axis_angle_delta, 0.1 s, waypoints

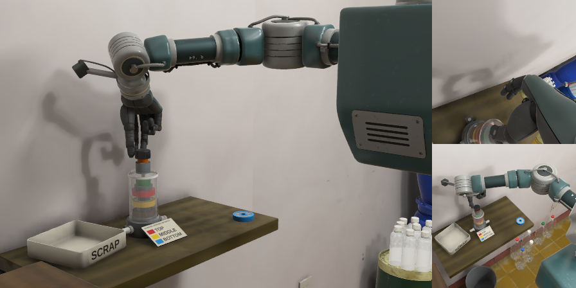R 633 82 177, -2 2 -100, 64 -76 -3, 59, tips 15 12 124, 24 86 125, 6 86 125, -10 40 65, -21 39 59. Base. Camera -334 798 412, 70 -69 -19, -70 -71 0

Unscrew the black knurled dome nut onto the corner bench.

position: -2.5 -1.3 -0.1; rotation: -0.53 -0.84 -0.09 1.0; gripper: 7.1; thumb: -0.1 -0.9 0.0; index: 0.0 0.3 0.0; middle: 0.0 0.2 0.0; ring: 0.0 0.0 0.1; little: 0.0 0.0 0.0
base: 0.0 0.0 0.1
